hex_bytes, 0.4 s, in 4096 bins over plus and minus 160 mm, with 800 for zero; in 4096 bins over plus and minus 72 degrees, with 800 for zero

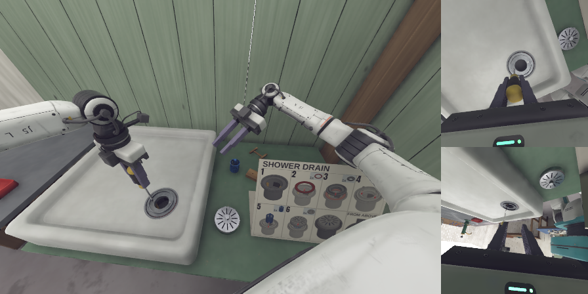R -2 351 388, -69 55 -47, 58 3 -82, 40. L -259 402 281, -1 100 0, 90 0 -44, 29. Base. Head -25 42. Camera 621, 0 67 74, 100 0 0

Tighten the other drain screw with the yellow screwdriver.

800800800800800800B037FA7F78018027FAD2DFFF800800800800800
